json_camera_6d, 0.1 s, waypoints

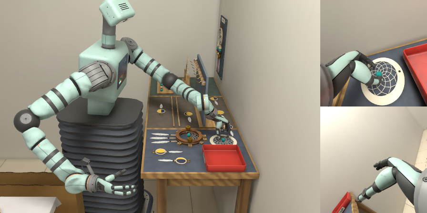R -116 266 1117, 91 -25 34, 42 43 -80, 81, tips 13 -10 103, 18 89 104, 3 90 105. L 312 145 1499, 9 99 12, -91 13 -38, 20, tips 13 -17 105, 13 -63 105, 6 -36 62. Base. Camera 798, 0 -91 -42
{"right": {"position": [-0.116, 0.266, 1.117], "rotation": [-0.051, -0.868, -0.494, 0.418, 0.431, -0.800], "gripper": 0.081, "thumb": [0.013, -0.010, 0.103], "index": [0.018, 0.089, 0.104], "middle": [0.003, 0.090, 0.105]}, "left": {"position": [0.312, 0.145, 1.499], "rotation": [0.394, 0.073, -0.916, -0.915, 0.130, -0.383], "gripper": 0.020, "thumb": [0.013, -0.017, 0.105], "index": [0.013, -0.063, 0.105], "middle": [0.006, -0.036, 0.062]}, "base": [0.000, 0.000, 0.000]}

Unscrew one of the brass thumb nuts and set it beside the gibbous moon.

{"right": {"position": [-0.115, 0.265, 1.117], "rotation": [-0.056, -0.867, -0.494, 0.418, 0.429, -0.800], "gripper": 0.081, "thumb": [0.013, -0.010, 0.103], "index": [0.018, 0.089, 0.104], "middle": [0.003, 0.090, 0.105]}, "left": {"position": [0.312, 0.124, 1.489], "rotation": [0.394, 0.073, -0.916, -0.915, 0.129, -0.383], "gripper": 0.020, "thumb": [0.012, -0.017, 0.105], "index": [0.013, -0.062, 0.105], "middle": [0.006, -0.036, 0.062]}, "base": [0.000, 0.000, 0.000]}
